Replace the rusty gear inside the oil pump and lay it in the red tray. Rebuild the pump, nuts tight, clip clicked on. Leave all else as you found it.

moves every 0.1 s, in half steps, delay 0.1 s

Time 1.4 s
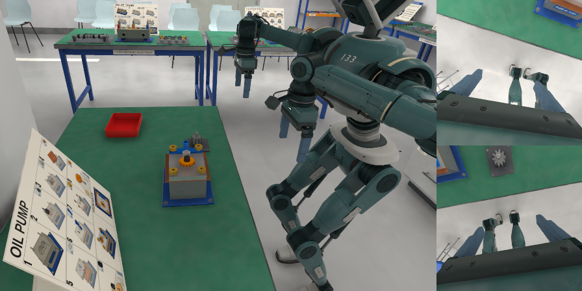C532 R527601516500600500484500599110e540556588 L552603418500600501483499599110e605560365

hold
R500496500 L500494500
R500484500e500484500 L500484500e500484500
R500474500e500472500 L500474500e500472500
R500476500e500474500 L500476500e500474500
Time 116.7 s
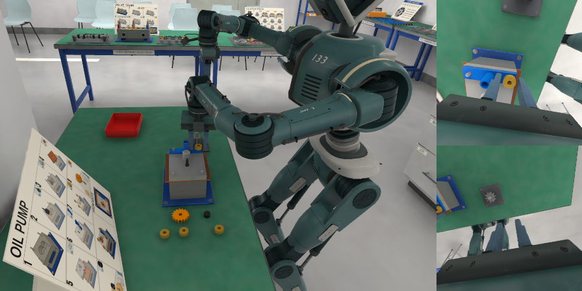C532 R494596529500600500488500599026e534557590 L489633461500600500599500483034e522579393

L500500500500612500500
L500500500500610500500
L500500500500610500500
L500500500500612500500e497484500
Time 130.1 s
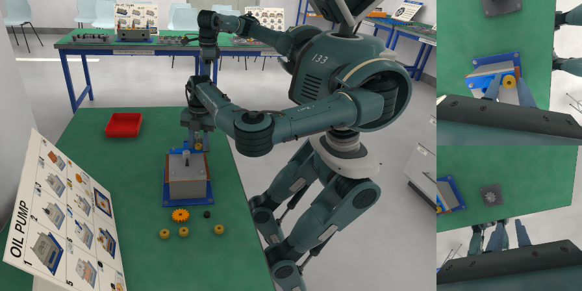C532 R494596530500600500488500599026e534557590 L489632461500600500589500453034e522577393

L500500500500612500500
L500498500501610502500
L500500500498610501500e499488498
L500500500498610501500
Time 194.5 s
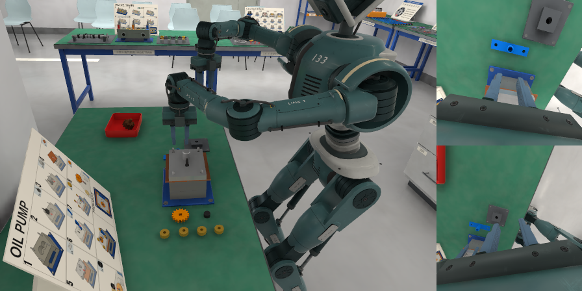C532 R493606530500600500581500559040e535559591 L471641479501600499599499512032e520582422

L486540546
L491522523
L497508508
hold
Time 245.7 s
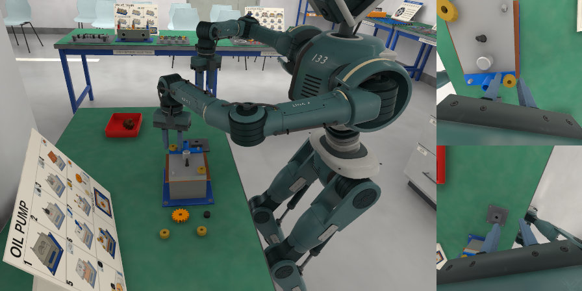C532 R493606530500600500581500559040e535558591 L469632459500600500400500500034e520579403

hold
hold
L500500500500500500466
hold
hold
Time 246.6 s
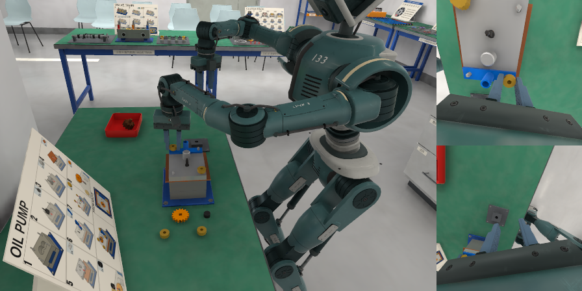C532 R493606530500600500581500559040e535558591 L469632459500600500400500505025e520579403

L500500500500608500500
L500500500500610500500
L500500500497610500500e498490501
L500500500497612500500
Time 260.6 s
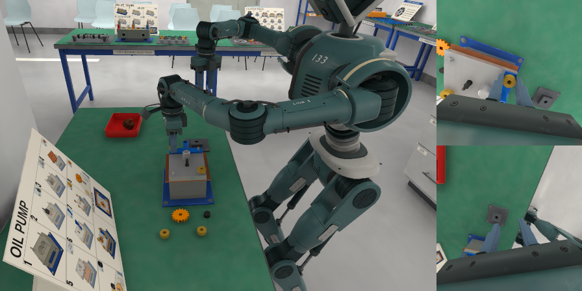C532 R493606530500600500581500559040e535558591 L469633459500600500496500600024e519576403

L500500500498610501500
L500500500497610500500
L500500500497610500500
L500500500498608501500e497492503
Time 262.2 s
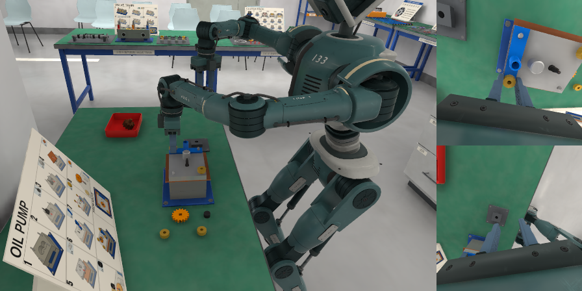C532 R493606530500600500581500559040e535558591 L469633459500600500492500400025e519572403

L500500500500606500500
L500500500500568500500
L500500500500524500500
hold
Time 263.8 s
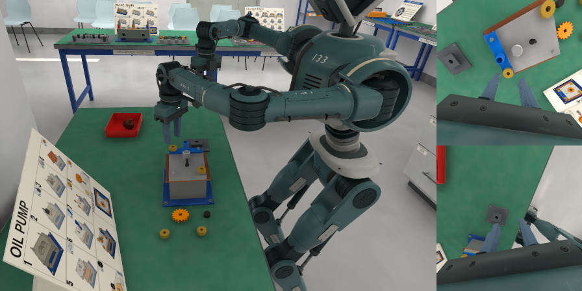C532 R493606530500600500581500559040e535558591 L469619455500600500459500409040e519566400

L502496443502422499500e509496455
L503518432500404500500e516510444
L502534425500396500500e519518445
L500538423502394499500e520520446
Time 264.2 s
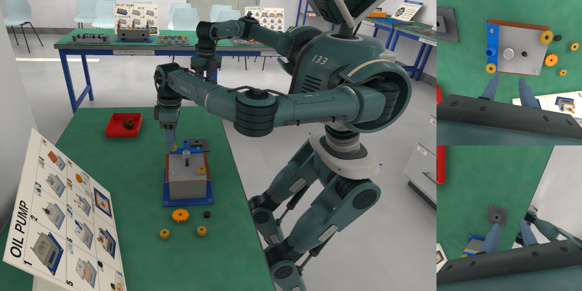C532 R493606530500600500581500559040e535558591 L469623443500600500519500402040e522567389

L503538424502394499500e523518446
L504542425500394500500e522522452
L500536423500392500500e523520456
L500538423502394499500e526520459
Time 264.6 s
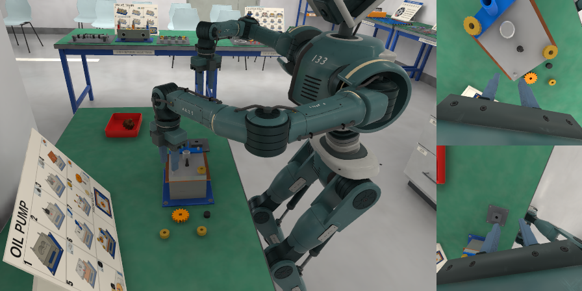C532 R493605530500600500581500559040e535558591 L469631426500600500584500446040e527571378

L502540425502394499500e526516459
L502538425500394500500
L502536425500394500500
L503536424500394500500
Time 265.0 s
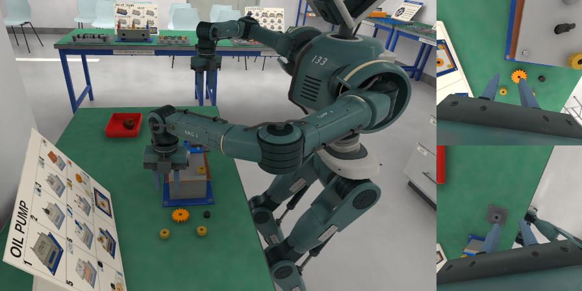C532 R493606530500600500581500559040e535559591 L469640408500600500595500532040e533575369

L502538425500396500500
L500538426502398499500e522514479
L502534438502412499500e520512483
L502530451500432500500e514510488
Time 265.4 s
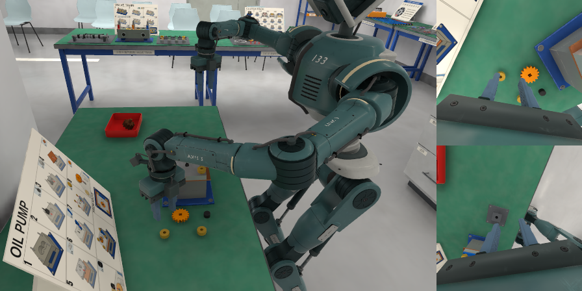C532 R493606530500600500581500559040e535558591 L470648393500600500551500586040e538579364

L502526472500460500500
L501520489500484500500
hold
L498502501498500501500
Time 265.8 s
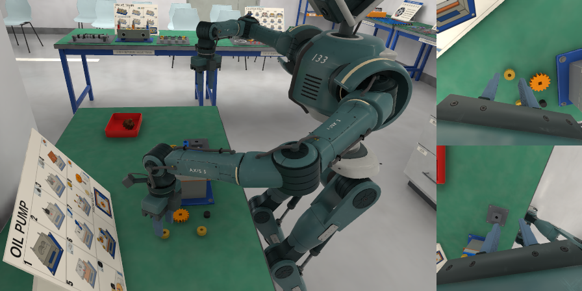C532 R493606530500600500581500559040e535558591 L470652390500600500540500592040e539581364

hold
L500500500500500500500
L500502500
L500514500
L498526501
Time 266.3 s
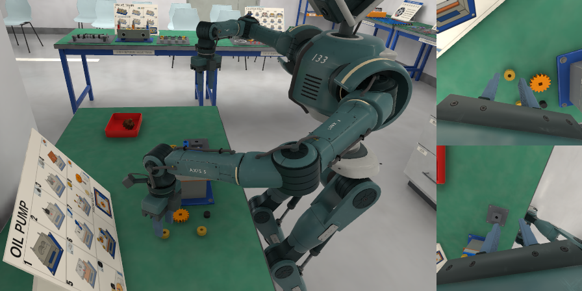C532 R493606530500600500581500559040e535558591 L470652390500600500540500592040e538581364

L500532500
L500530500
L500518500
hold
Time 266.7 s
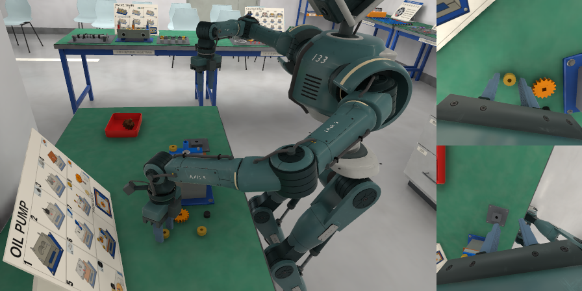C532 R493606530500600500581500559040e535558591 L470658391500600500540500592040e538584366

hold
L500500500500500500460
hold
hold
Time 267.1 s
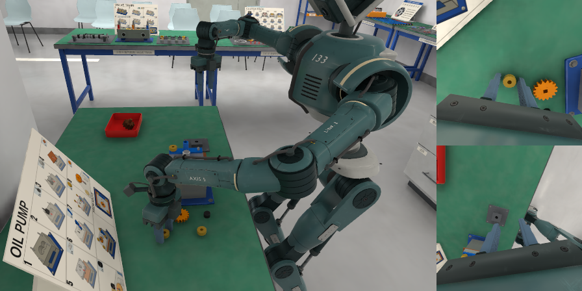C532 R493606530500600500581500559040e535558591 L470659391500600500540500592025e538584366

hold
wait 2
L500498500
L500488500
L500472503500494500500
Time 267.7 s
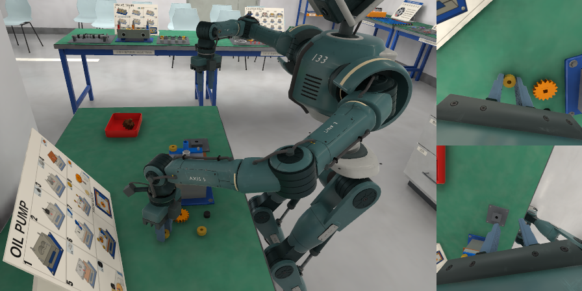C532 R493606530500600500581500559040e535558591 L470658391500600500540500592024e538584365

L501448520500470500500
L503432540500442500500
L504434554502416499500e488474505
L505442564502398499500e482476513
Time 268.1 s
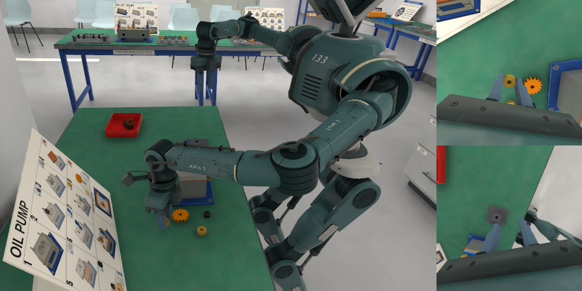C532 R493606530500600500581500559040e535558591 L470647396500600500510500599025e537579365

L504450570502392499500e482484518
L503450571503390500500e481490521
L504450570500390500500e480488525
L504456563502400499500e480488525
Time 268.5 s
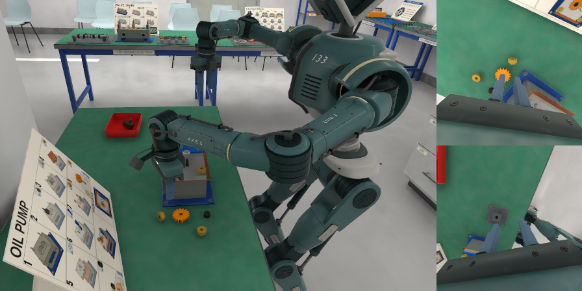C532 R493606530500600500581500559040e535558591 L471635411500600500436500576010e533576370

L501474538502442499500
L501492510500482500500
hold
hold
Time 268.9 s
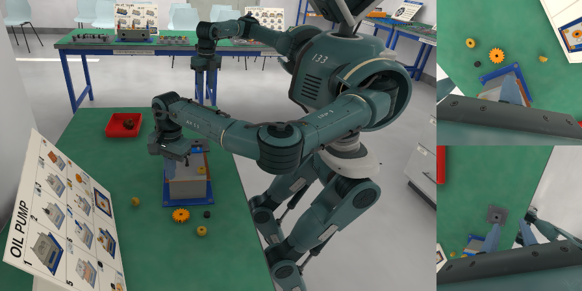C532 R493606530500600500581500559040e535558591 L471630418500600500413500549000e531575372

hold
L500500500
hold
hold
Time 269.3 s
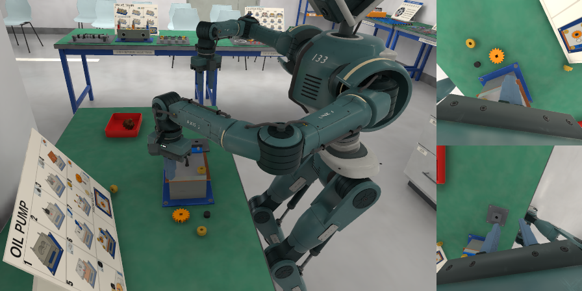C532 R493606530500600500581500559040e535558591 L471631418500600500413500549000e531575372

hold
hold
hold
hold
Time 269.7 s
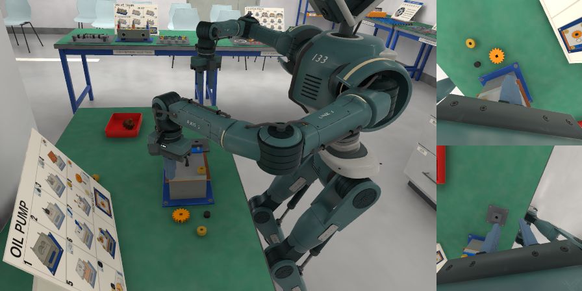C532 R493606530500600500581500559040e535558591 L471630418500600500413500549000e531575372

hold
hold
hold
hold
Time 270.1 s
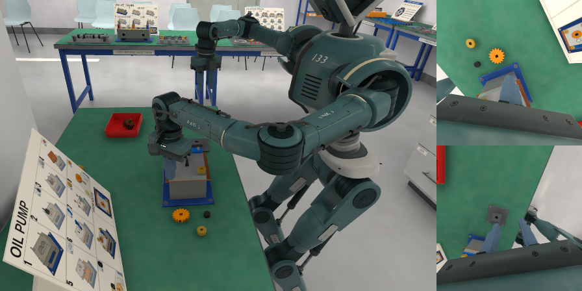C532 R493606530500600500581500559040e535558591 L471630418500600500413500549000e531575372

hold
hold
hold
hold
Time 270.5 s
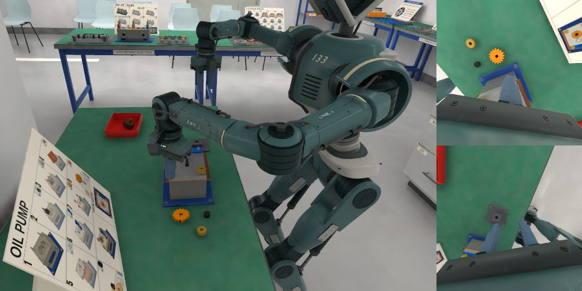C532 R493606530500600500581500559040e535558591 L471630418500600500413500549000e531575372

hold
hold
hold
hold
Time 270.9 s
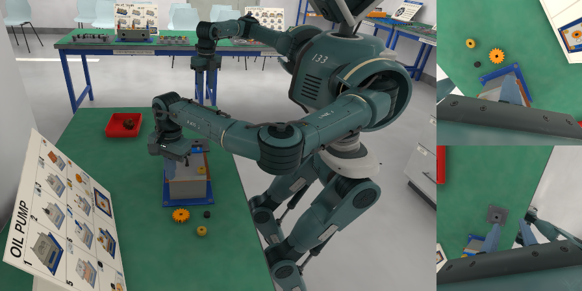C532 R493606530500600500581500559040e535558591 L471630418500600500413500549000e531575372

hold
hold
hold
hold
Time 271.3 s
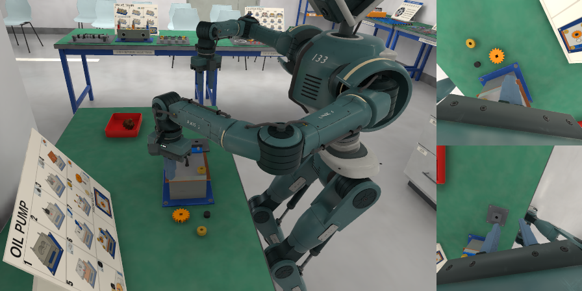C532 R493606530500600500581500559040e535558591 L471630418500600500413500549000e531575372

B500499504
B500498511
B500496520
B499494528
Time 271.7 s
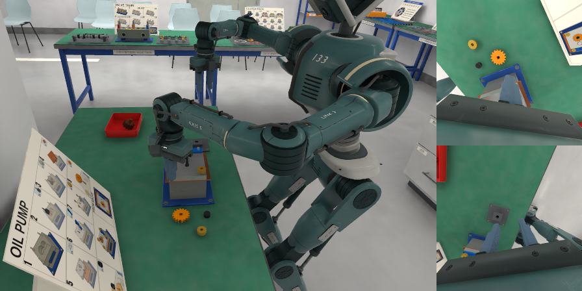C532 R491606527500600500579500562040e531558590 L473630415500600500411500546000e534575370

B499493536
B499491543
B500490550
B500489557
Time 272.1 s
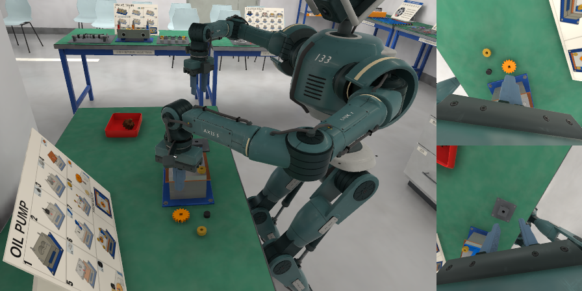C532 R484606517500600500570500571040e517558584 L481630403500600500406500534000e548575367

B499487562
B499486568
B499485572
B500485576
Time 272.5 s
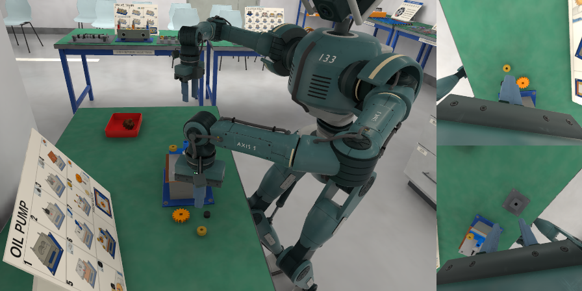C532 R477606499500600500555500584040e495558571 L497630386500600500401500515000e569575364

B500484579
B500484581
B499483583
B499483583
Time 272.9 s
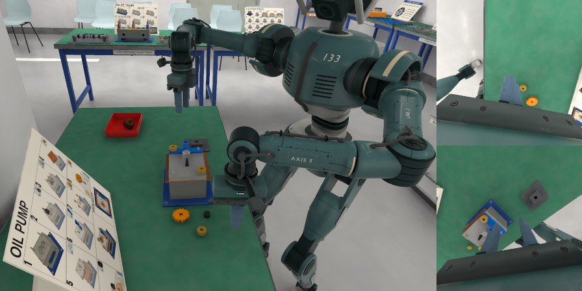C532 R474606472500600500529500596040e474558549 L524631369500600500401500487000e596575367

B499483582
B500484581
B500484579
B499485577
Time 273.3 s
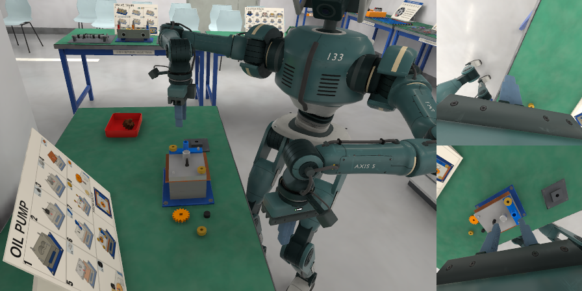C532 R476606451500600500508500600040e458558523 L547631361500600500406500466000e621575376

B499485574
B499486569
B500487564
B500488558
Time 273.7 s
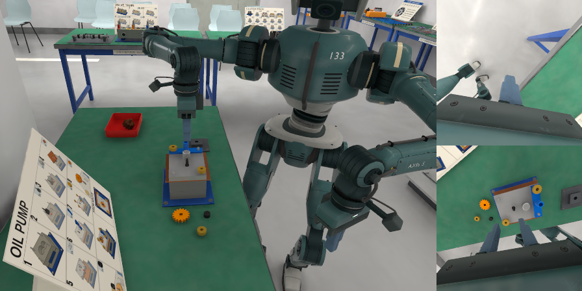C532 R483606432500600500487500599040e450558498 L571630359500600500415500447000e640575389

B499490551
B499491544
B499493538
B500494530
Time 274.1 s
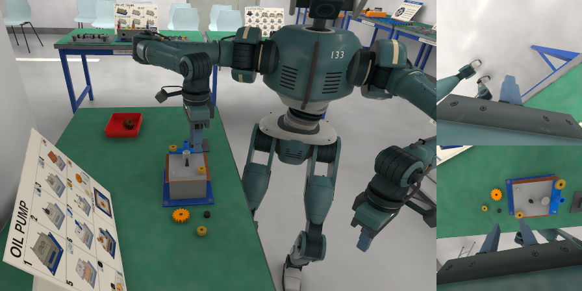C532 R490606419500600500473500596040e447558481 L588630360500600500424500435000e651575399

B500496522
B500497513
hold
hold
